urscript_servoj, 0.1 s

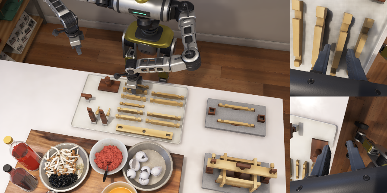R joints 139 62 -124 121 -66 89 -70, 350 -260 223, 0 0 -100, -84 -54 0, 32. L joints 90 23 -103 103 -93 77 -4, 399 49 42, 0 0 -100, -99 -11 0, 31. Torso joints 481. Base. Camera 1197 418 1432, -48 -19 -86, -30 95 -4
servoj([2.4288, 1.0816, -2.1586, 2.1173, -1.1569, 1.5498, -1.2244]) # right
rq_move(181) # right
servoj([1.5708, 0.4066, -1.7973, 1.7988, -1.6210, 1.3503, -0.0671]) # left
rq_move(183) # left
set_torso([0.481])
set_base([0.000, 0.000, 0.0000])

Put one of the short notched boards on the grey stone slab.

servoj([1.5490, 0.4050, -1.8124, 1.7932, -1.6466, 1.3313, -0.0654]) # left
